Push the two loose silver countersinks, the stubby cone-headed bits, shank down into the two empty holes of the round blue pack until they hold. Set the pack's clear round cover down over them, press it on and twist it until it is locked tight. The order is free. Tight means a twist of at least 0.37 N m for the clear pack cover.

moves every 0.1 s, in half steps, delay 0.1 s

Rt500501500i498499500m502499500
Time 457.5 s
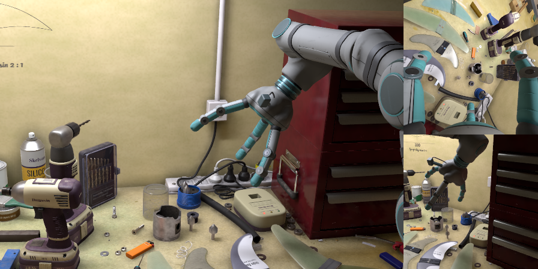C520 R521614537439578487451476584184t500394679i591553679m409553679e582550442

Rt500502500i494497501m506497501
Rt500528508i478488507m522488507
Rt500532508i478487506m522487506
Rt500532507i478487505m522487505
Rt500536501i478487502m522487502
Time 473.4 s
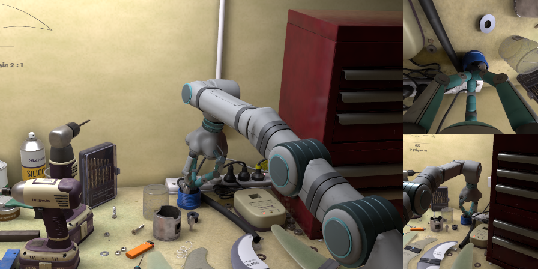C520 R500663601478596515404476515004t500491677i511507677m489507677e551601490

hold
R500554494
R499538496495500498500
R499522498497500499500
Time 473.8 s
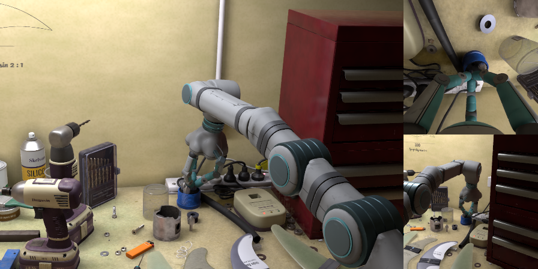C520 R500663601478597514404476515004t500491677i511508677m489508677e551602490

R497508499499500498500
R497504499
hold
hold
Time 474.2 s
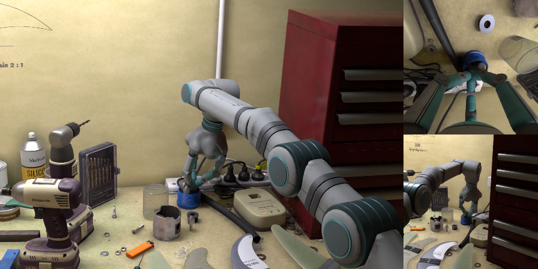C520 R500663601479597514404476515003t500491677i510506677m490507677e550602491

R500500500500500500500t500502499i497498499m503498499
R498494501t500501500i499500500m501500500
R498484501t500498500i502501500m498501500
R500472500t500496500i504503500m496502500
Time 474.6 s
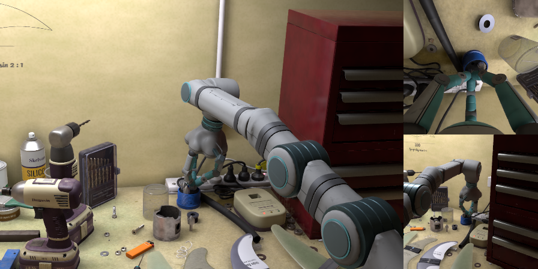C520 R500662601479597514404477515003t500491678i510506678m490507678e550603491

R500466500501500502500t500488500i510506500m490505500
R501470497499498503500t500485501i511506501m489506501
R502478487499498504500t500487501i510505501m491505501
R503488473499498504500
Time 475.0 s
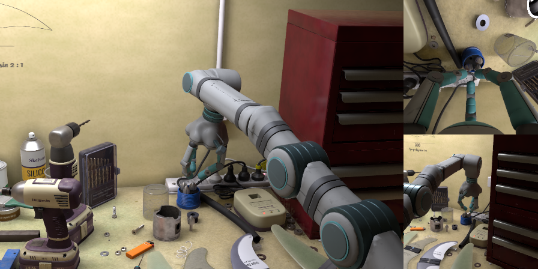C520 R500656601477596514404475514025t500478678i519512678m481511678e550604491

R503486467500498506500m497501501
R502494465e516432467
R504496458499498504500e519430463
R502502442498496507500e523428453
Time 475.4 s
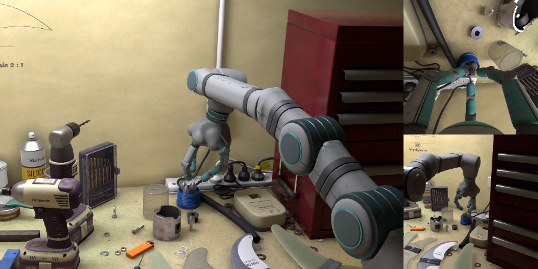C520 R500654594473595514405471513034t500473678i523513678m477513679e554588484

R505508432497496510500e526430448
R506512421495498510500
R507518408493496511500
R506520404493494511500
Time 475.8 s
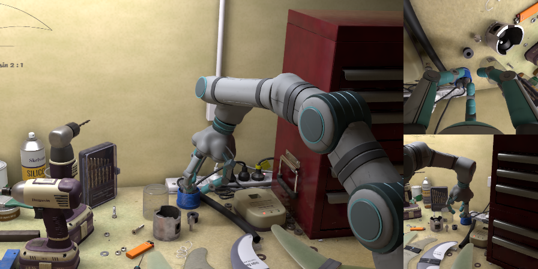C520 R501656578466593511407465512034t500473678i523513678m477513679e560572473

R507526413493496511500
R505528437495496508500
R502530470495496504500
R502522493494498502500
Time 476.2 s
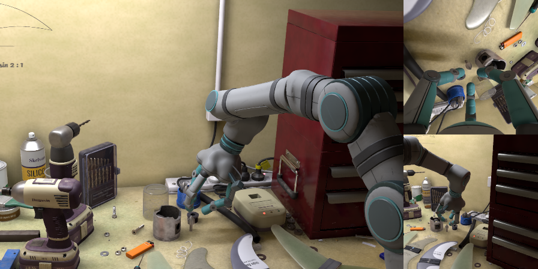C520 R502662561459591507410458510034t500473679i523513678m477513679e565563462

hold
R500500500
hold
hold
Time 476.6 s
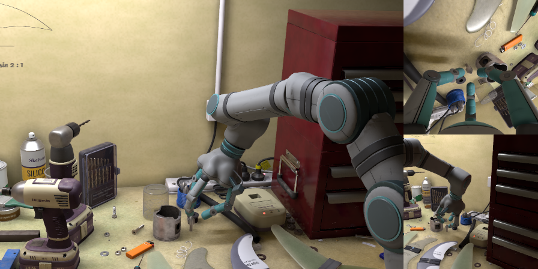C520 R502664561458591505410458510034t500473678i523513678m477513679e565564463

Rt500514500i502501501m498501500
Rt500525490
Rt500532479
Rt500531475
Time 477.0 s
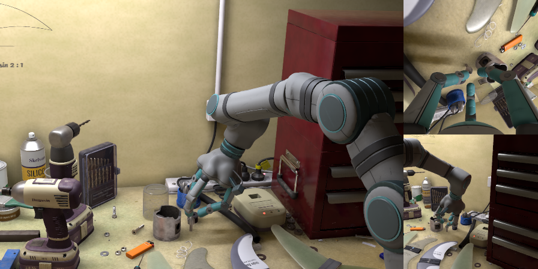C520 R502664561458591504410458510024t500491674i525514679m475514679e565564463

Rt500525475
Rt500520480
Rt500517481
Rt500513479
